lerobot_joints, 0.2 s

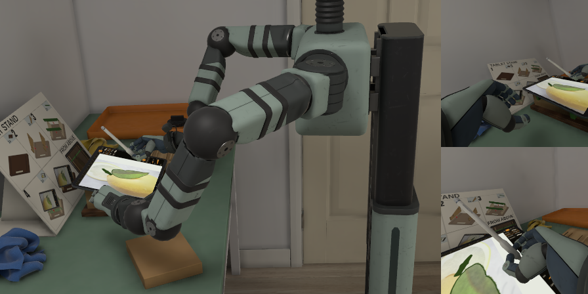R joints 95 15 38 96 7 71 33, 617 -70 97, 70 55 -46, 66 -73 14, 3, tips 15 28 90, 15 48 91, 5 38 53, -9 36 47. L joints 95 56 24 89 -52 -10 -50, 542 240 115, 26 -75 -61, -85 11 -51, 33, tips 13 -16 104, 18 -61 105, 3 -62 105, -11 -62 102. Torso joints 751. Base. Camera 47 1297 688, 20 -91 -37, -98 -19 -6
{"right_j1.pos": 95.2, "right_j2.pos": 14.6, "right_j3.pos": 38.1, "right_j4.pos": 96.4, "right_j5.pos": 7.3, "right_j6.pos": 71.0, "right_j7.pos": 32.9, "right_grip.pos": 3, "right_thumb_x.pos": 15.0, "right_thumb_y.pos": 27.7, "right_thumb_z.pos": 90.4, "right_index_x.pos": 15.5, "right_index_y.pos": 48.4, "right_index_z.pos": 91.2, "right_middle_x.pos": 5.3, "right_middle_y.pos": 37.5, "right_middle_z.pos": 52.9, "right_ring_x.pos": -8.6, "right_ring_y.pos": 35.8, "right_ring_z.pos": 47.3, "left_j1.pos": 94.8, "left_j2.pos": 56.2, "left_j3.pos": 24.1, "left_j4.pos": 88.9, "left_j5.pos": -52.1, "left_j6.pos": -9.9, "left_j7.pos": -49.8, "left_grip.pos": 41, "left_thumb_x.pos": 12.7, "left_thumb_y.pos": -16.3, "left_thumb_z.pos": 103.9, "left_index_x.pos": 17.6, "left_index_y.pos": -61.5, "left_index_z.pos": 105.4, "left_middle_x.pos": 3.0, "left_middle_y.pos": -61.7, "left_middle_z.pos": 105.4, "left_ring_x.pos": -10.5, "left_ring_y.pos": -62.1, "left_ring_z.pos": 101.9, "t1.pos": 750.9, "forward.pos": 0.0, "left.pos": 0.0, "turn_left.pos": 0.0}

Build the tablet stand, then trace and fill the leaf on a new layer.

{"right_j1.pos": 89.4, "right_j2.pos": 11.5, "right_j3.pos": 50.3, "right_j4.pos": 89.9, "right_j5.pos": 15.0, "right_j6.pos": 71.0, "right_j7.pos": 29.4, "right_grip.pos": 0, "right_thumb_x.pos": 15.4, "right_thumb_y.pos": 34.7, "right_thumb_z.pos": 86.6, "right_index_x.pos": 16.4, "right_index_y.pos": 43.2, "right_index_z.pos": 88.9, "right_middle_x.pos": 5.3, "right_middle_y.pos": 37.6, "right_middle_z.pos": 52.9, "right_ring_x.pos": -8.6, "right_ring_y.pos": 35.8, "right_ring_z.pos": 47.2, "left_j1.pos": 94.8, "left_j2.pos": 56.2, "left_j3.pos": 24.1, "left_j4.pos": 88.9, "left_j5.pos": -52.1, "left_j6.pos": -9.9, "left_j7.pos": -49.8, "left_grip.pos": 40, "left_thumb_x.pos": 12.6, "left_thumb_y.pos": -16.4, "left_thumb_z.pos": 103.9, "left_index_x.pos": 17.6, "left_index_y.pos": -61.4, "left_index_z.pos": 105.4, "left_middle_x.pos": 3.0, "left_middle_y.pos": -61.7, "left_middle_z.pos": 105.4, "left_ring_x.pos": -10.5, "left_ring_y.pos": -62.2, "left_ring_z.pos": 101.9, "t1.pos": 750.9, "forward.pos": 0.0, "left.pos": 0.0, "turn_left.pos": 0.0}
